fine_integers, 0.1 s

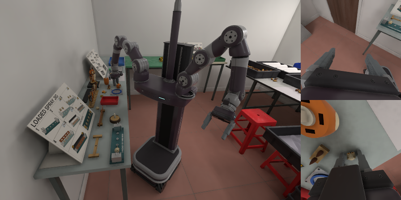R -53 -613 13, 0 -1 -100, -98 -21 0, 40. L 259 433 183, 74 -13 -67, -29 -95 -14, 94. Base. Camera 867 476 650, -71 -49 -51, -59 81 4
-5277,-61323,1311,24418,-19683,62,3996,25942,43324,18267,-28175,5044,-12820,9400,0,0,0

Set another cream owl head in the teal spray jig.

-5323,-61258,1340,24417,-19674,68,0,25923,43337,18266,-28184,5042,-12814,9400,1,3,4
